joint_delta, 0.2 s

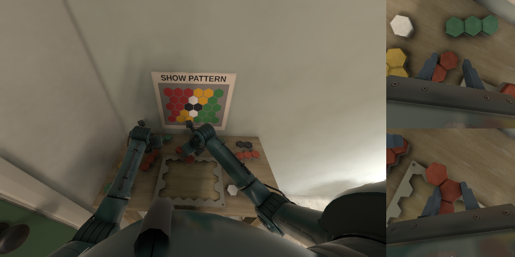R joints 22 8 -28 95 18 -84 0, 514 -74 70, 38 23 -90, 50 -86 -1, 39. L joints 27 -5 -19 78 -4 -81 19, 576 93 57, 44 -1 -90, -2 -100 0, 51. Torso joints 474. Base. Head -11 44. Camera 110 -16 606, 71 -14 -69, -20 -98 0

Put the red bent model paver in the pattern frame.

R511515486497560502418490 L499500500501500500499500 B500500500
